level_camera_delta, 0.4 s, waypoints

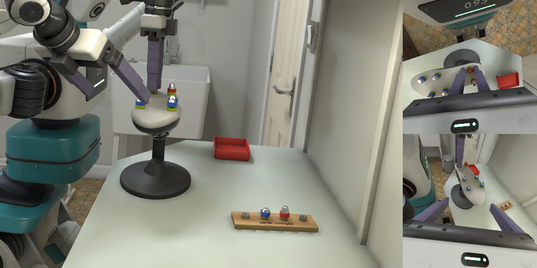R -150 201 939, 42 64 64, 87 -7 -49, 128. L -96 229 1186, 0 100 0, 15 0 99, 28. Base. Camera 450, 2 28 96, 100 -8 0

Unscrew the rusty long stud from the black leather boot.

L500500500500598499500 B500500500
